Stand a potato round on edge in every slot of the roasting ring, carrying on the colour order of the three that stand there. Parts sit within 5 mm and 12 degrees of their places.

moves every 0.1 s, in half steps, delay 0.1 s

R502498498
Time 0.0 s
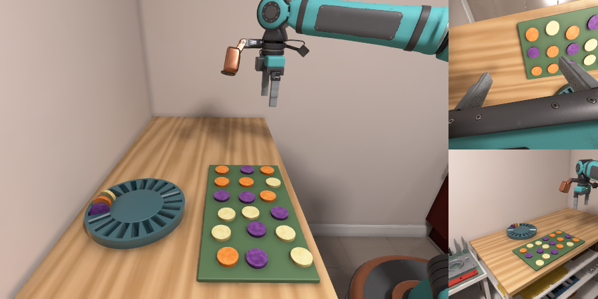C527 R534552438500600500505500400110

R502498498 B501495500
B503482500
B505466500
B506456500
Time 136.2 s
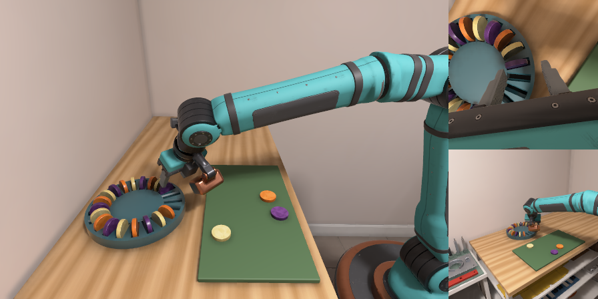C527 R467596396466587535572500569058

R588486495467504468500
R586490495464504468500
R586494496465504467500
R588494496464504469500
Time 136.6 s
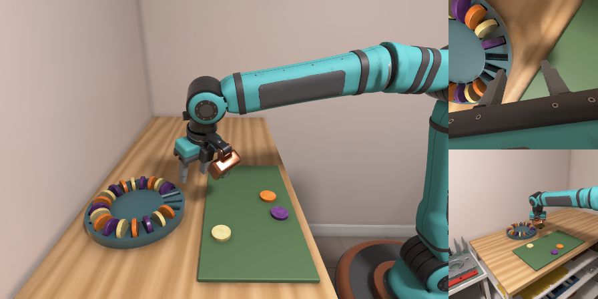C527 R481593395483597517574500567058

R588498497466504469500
R588500495466504469500
R588502497465504467500
R586504496464504468500
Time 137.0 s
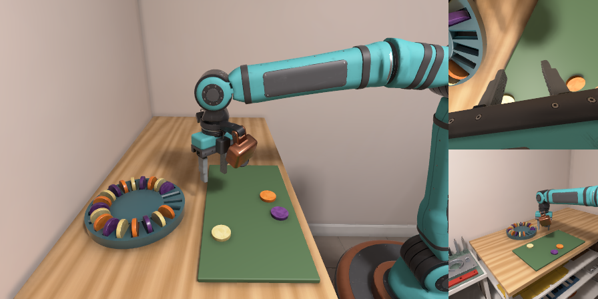C527 R496593395501600497575501566058

R586506498463506469500
R586508496465504470500
R586510497464504468500
R586512498464504468500
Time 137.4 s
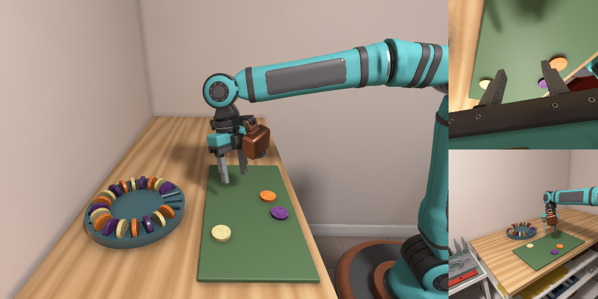C527 R510594394518595476577501563058

R585516498463504469500
R583522497464504471500
R574532496464504471500
R562536497467504473500
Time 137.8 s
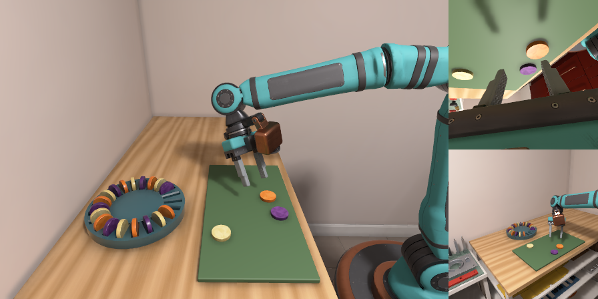C527 R525597394534583456579501562058

R541528498477504481500
hold
hold
hold
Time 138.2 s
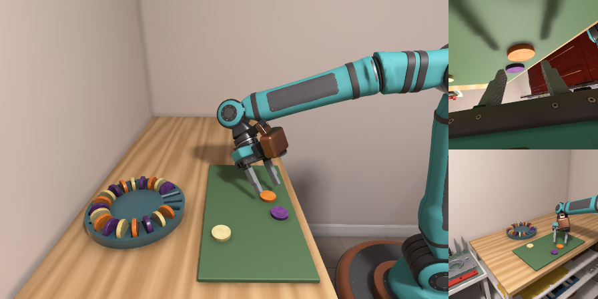C527 R533602394542571443580500560058

hold
hold
hold
R500498497
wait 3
R503516500490498492500
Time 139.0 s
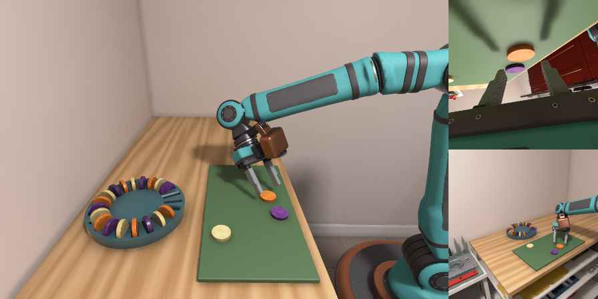C527 R532602393542571443580500560058

R503534500484498488500
R503538500484498488500
R503524500
R504508499
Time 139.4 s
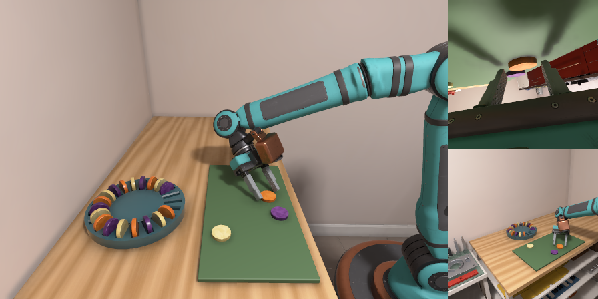C527 R532607393547564438580500561058

hold
hold
R502498499500500500482
hold
